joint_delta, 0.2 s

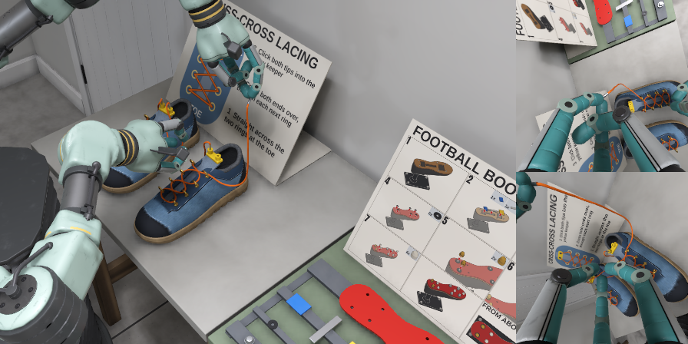R joints 110 39 -90 126 -128 58 54, 506 -5 229, 55 62 -55, -56 -22 -80, 11, tips 0 -13 147, 12 7 147, -12 7 147. L joints 124 9 -102 55 -95 96 -119, 640 19 314, 38 -21 -90, -70 -71 -13, 10, tips 0 -28 100, 5 -3 145, -4 -3 145. Torso joints 199. Base. Camera 533 -887 1000, 10 71 -70, 99 -14 0

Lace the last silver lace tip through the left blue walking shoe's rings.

R497504500497505489486499i500500500m500500500 L423560562547554453601511t500500500i481502488m518502489 B500500500
